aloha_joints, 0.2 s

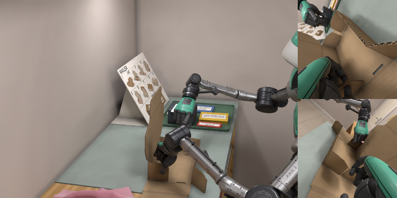R joints 55 43 -29 86 97 -85 -65, 548 -189 73, 6 19 -98, 4 98 19, 27, tips 16 18 106, 16 76 108, 6 44 74, -10 40 66, -21 39 59. L joints 45 33 -30 102 62 -72 -60, 575 111 35, 43 3 -90, -8 100 0, 0, tips 18 -36 105, 20 -50 106, 6 -45 63, -10 -43 56, -22 -42 51. Torso joints 177. Base. Camera 241 1416 736, 26 -91 -31, -96 -27 -1
[0.785, 0.570, -0.517, 1.773, 1.076, -1.248, -1.040, 0.00, 0.018, -0.036, 0.105, 0.020, -0.050, 0.106, 0.006, -0.045, 0.063, -0.010, -0.043, 0.056, -0.022, -0.042, 0.051, 0.953, 0.746, -0.511, 1.494, 1.684, -1.481, -1.129, 0.28, 0.016, 0.018, 0.106, 0.016, 0.076, 0.108, 0.006, 0.044, 0.074, -0.010, 0.040, 0.066, -0.021, 0.039, 0.059, 0.177, 0.000, 0.000, 0.000]

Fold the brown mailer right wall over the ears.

[0.782, 0.561, -0.525, 1.736, 1.076, -1.238, -1.063, 0.00, 0.021, -0.057, 0.092, 0.024, -0.032, 0.093, 0.006, -0.045, 0.063, -0.010, -0.043, 0.056, -0.021, -0.042, 0.051, 0.932, 0.762, -0.502, 1.386, 1.684, -1.497, -1.259, 0.28, 0.016, 0.019, 0.107, 0.016, 0.076, 0.108, 0.006, 0.044, 0.074, -0.010, 0.040, 0.066, -0.021, 0.039, 0.059, 0.177, 0.000, 0.000, 0.000]
